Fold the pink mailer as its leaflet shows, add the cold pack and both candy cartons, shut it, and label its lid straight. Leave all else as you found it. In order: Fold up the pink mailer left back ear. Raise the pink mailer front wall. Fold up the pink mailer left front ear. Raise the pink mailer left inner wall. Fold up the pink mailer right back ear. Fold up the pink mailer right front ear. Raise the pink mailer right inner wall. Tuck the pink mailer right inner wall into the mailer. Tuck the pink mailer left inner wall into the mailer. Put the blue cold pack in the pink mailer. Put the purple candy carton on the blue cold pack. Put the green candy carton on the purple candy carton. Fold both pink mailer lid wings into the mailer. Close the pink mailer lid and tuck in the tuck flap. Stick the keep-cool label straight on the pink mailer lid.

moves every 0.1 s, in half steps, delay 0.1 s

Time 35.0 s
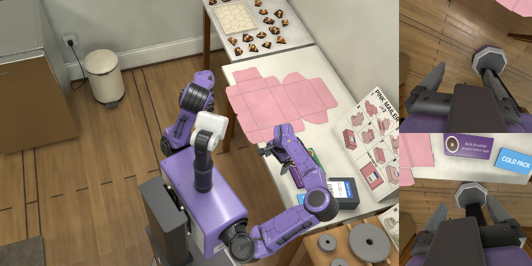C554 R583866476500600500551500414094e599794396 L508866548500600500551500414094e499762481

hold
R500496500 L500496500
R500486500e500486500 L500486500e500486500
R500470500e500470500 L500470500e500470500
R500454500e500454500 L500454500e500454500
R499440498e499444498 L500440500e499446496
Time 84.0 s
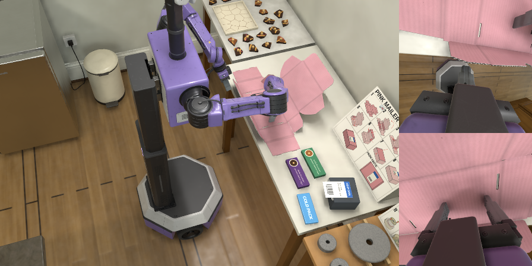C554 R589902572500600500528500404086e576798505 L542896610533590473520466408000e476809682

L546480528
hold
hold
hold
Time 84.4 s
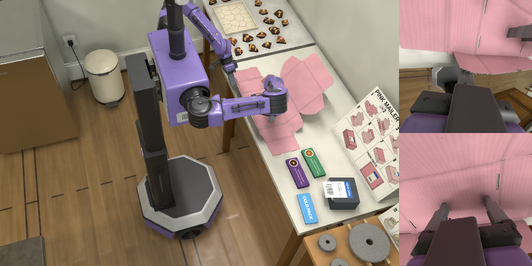C554 R589902572500600500528500404086e576798505 L548893615529589464520458411000e476806683

hold
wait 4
L522496506500500503500
L540488510498500507500
L556482505497500510500
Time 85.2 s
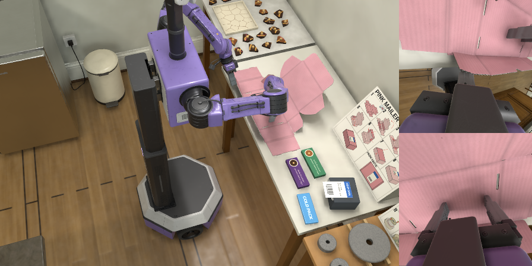C554 R589902572500600500528500404086e576798505 L548893615528589464520458411000e476806683

L559478496496500511500
L557480483497500510500
L551482475497500510500
L545486467499500508500
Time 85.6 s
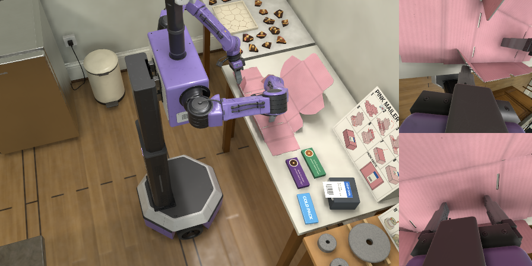C554 R589902572500600500528500404086e576798505 L558890615523590463522458412000e487805681

L537490462498500507500
L529494461498498507500
L521496462e535508486
L516500461
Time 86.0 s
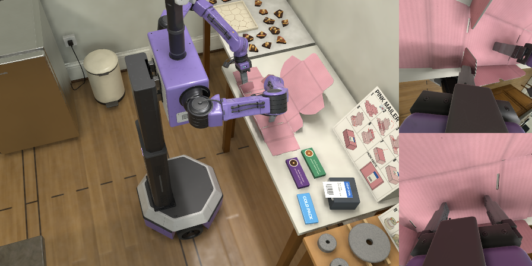C554 R589902572500600500529500404086e576798505 L563888610519590462524458412000e493805679

L511502457
L501506454
L495508454
L489510458
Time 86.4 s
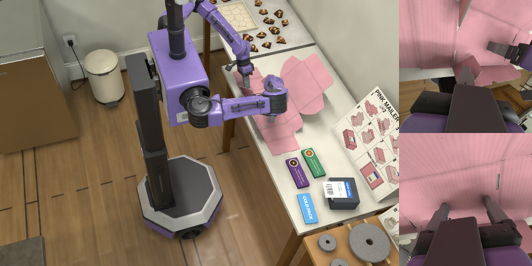C554 R589902572500600500529500404086e576798505 L565888603519591462525458413000e498806677

L488510467
hold
L500502500
L512496526
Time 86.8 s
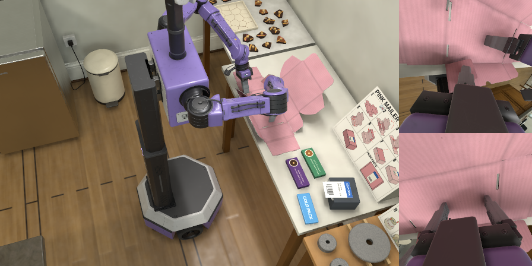C554 R589902572500600500529500404086e576798505 L562889597519590462525458413000e501807676

L518492551
L512494566e460496517
L498498574502500499500
L480504580505500496500
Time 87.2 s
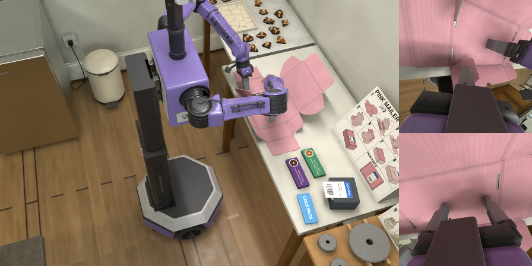C554 R589902572500600500529500404086e576798505 L564888605519590462525458413000e496806678

L469508588509500496500
L474508609520500503500
L485506631531500514500
L496502648538498524500e485480506
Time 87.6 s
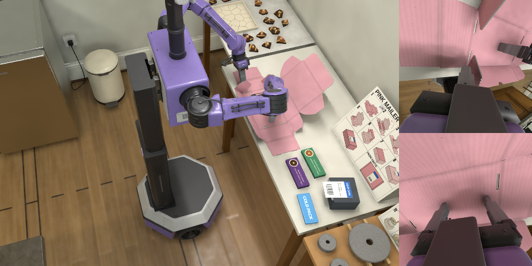C554 R589902572500600500529500404086e576798505 L560889617521592465524461411000e487804681

L500498654542498529500e495484504
L500496644540498527500
L500494630537498522500
L501496599529498518500
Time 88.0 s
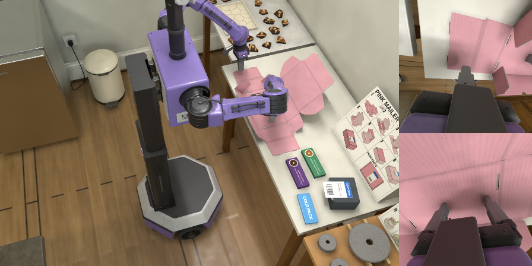C554 R589902572500600500529500404086e576798505 L559888641508599486528484405000e485801682

L501498569520498513500
L503500538512498509500
hold
hold
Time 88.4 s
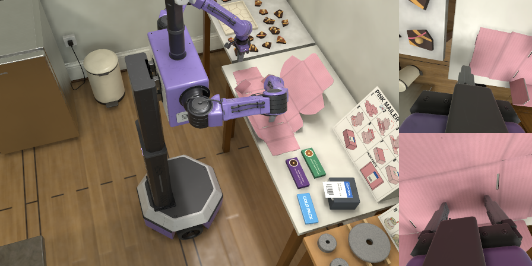C554 R589902572500600500529500404086e576798505 L558888654500600498530498405000e486800682

hold
hold
L526536508500502500500
R498522497 L546570515500504500500
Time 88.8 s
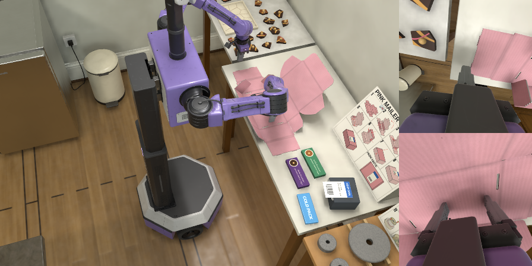C554 R589902572500600500529500404086e576798505 L558888655500600500530500405000e487800682

R498524497 L551588515
L539580509e547536480
L520556500
L509534496
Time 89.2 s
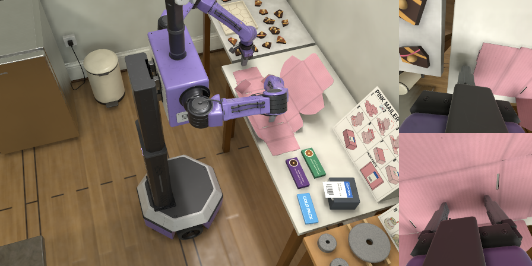C554 R589902572500600500529500404086e576798505 L565900657499600500529500404000e495804679

L507518490
L508508487
L510508480
L511508474
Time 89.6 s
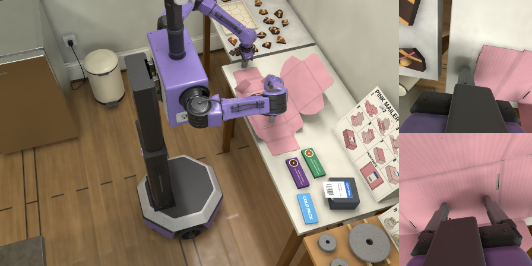C554 R589902572500600500529500404086e576798505 L565902656500600500529500404000e497806678

L509508478498502501500
hold
L505508494
hold
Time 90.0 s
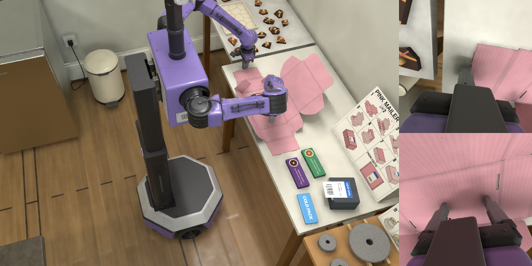C554 R589902572500600500529500404086e576798505 L566902654500600500529501404000e498806677

hold
L507498492
L507488490
L507476490
L509466488
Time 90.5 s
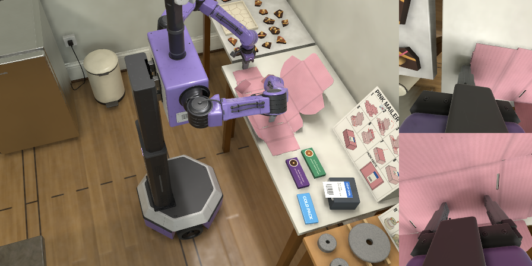C554 R589902572500600500529500404086e576798505 L566901653499600500528501404000e498806677

L508462484
L510460480
L512460476
L513460470e498492501
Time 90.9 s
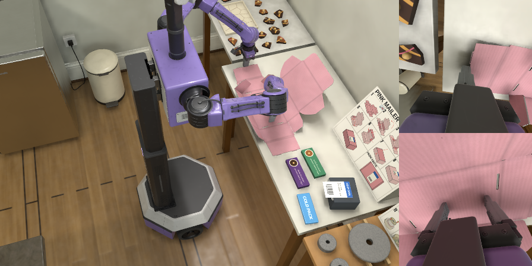C554 R589902572500600500529500404086e576798505 L567895652499600501528501404000e498803678

L515462466
L515468464496500498500
L516490471484500492500
L517512480471502484500
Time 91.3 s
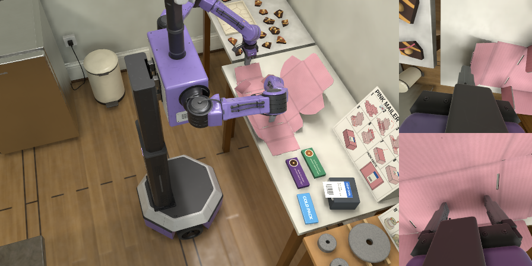C554 R589902572500600500529500404086e576798505 L568889648499600500528500404000e498801678

L516532491459502478500
L516544495454504475500
L514546502451504474500
L511542504452504473500
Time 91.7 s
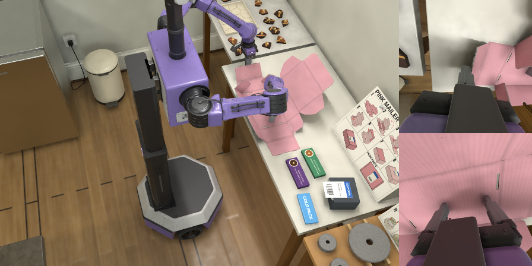C554 R589902572500600500529500404086e576798505 L570893646510597479525477406000e493803680

L512540506452502473500
L510534507455502473500
L513510498464502479500
L515480486475502486500e477514502
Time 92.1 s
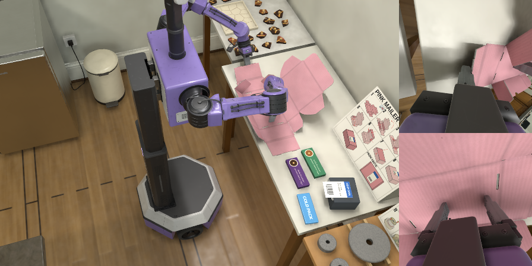C554 R589902572500600500528500404086e576798505 L571898647523586455518450415000e487809680

L518450474
L520430463495500496500
L520420450
L519416436
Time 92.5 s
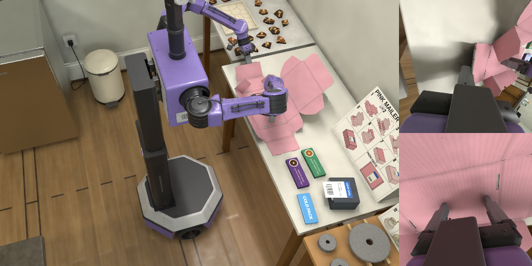C554 R589902572500600500528500404086e576798505 L572891643527581448515443419000e484810681

L517420420
L515430406
L516446398501500502500
L520464393505500504500e543494491
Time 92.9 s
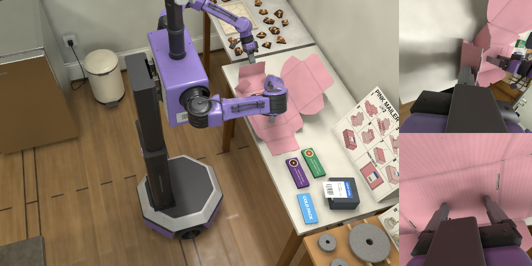C554 R589902572500600500528500404086e576798505 L575878631527581448516443419000e484805682

L525482394508500504500
L527498400512498506500
L528510407514498505500
L528516417514498505500
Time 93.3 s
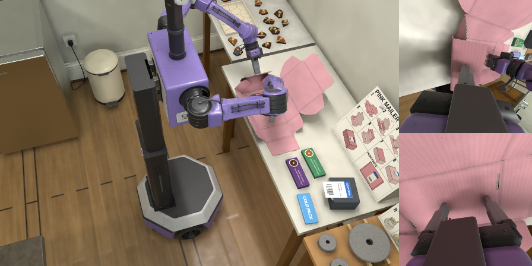C554 R589902572500600500528500404086e576798505 L579874612526585453518448416000e496803679

L521518434511500504500
L516516458507500502500
L504506499500500500500e502504499
L493494540494500499500e459508518
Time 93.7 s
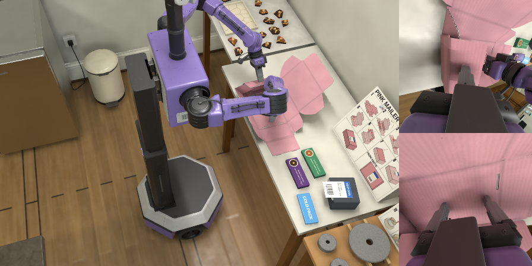C554 R589902572500600500528500404086e576798505 L581876604525587457518452414000e503803675

L479488586488502497500
L472490616485502496500
L474506629485502496500
L484520622
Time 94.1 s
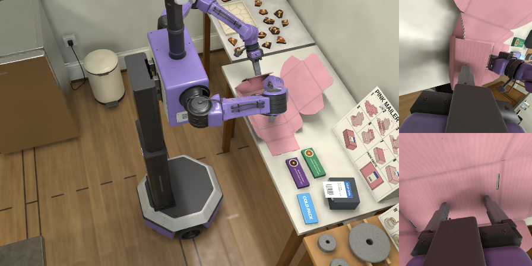C554 R589902572500600500528500404086e576798506 L577874616526583451517447417000e494803679

L497530602493500498500
L507532580497500500500
L511528554
L509520536
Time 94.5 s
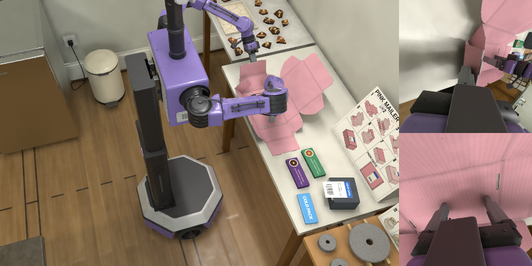C554 R589902572500600500528500404086e576797505 L576877632527581448516443419000e486804681

L507512520
hold
hold
hold
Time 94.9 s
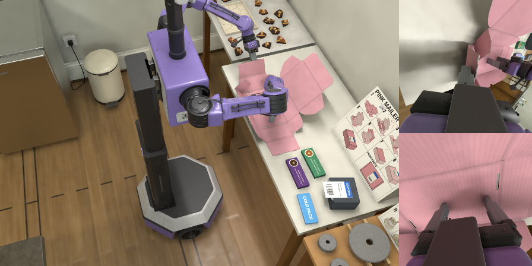C554 R589902572500600500528500404086e576797506 L577879635527581448516443419000e486805681

L485472514512500513500e491486504
R498522497 L468442527525502526500e494472505
R498508497 L460422527536514531500
R500488493501498502500 L468426514538530524500
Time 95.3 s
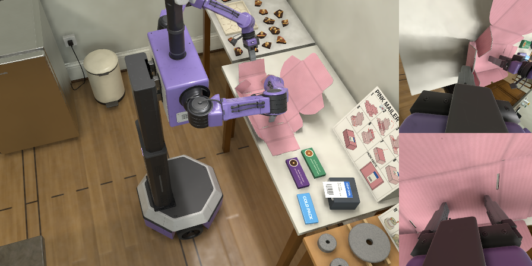C554 R589902572500600500528500404086e576798505 L573874638520586454519450415000e485803682

R507456480507498502500 L484446489536556511500
R517422462512500503500e507450422 L498460467532578499533
R528396447518500504500e504446392 L506472448528596491500
R531392437519498506484e496452378 L511476442528602487540
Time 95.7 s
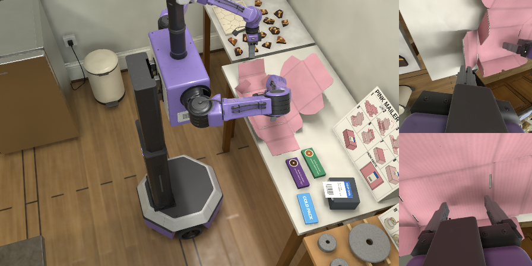C554 R591894569499600504529504404086e576793501 L571865636504595468494468405019e489798681

R536402438522490503500 L516480441526604485514
R540418443522480499500 L517480442525604486516
R543442451521464492500 L517482442525602486500e566492468
R546464458522450486500 L519484441523598488512e565496467
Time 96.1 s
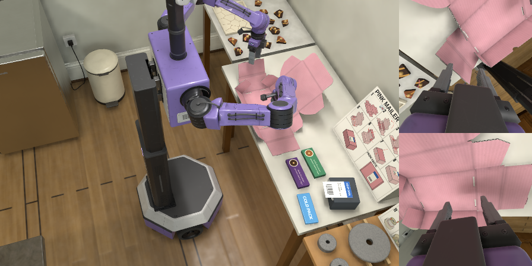C554 R596879559497599516535516408070e575786481 L573862627497598483440484422059e501796677

R550488463522436479500 L521494437522588489500e564502462
R552506466524426475500e489526456 L523508430518576491500e563508458
R554516469523420470500e483550443 L524530422514558492500e563518453
R554518472524416469500e481558447 L528546414510540493500e563526448
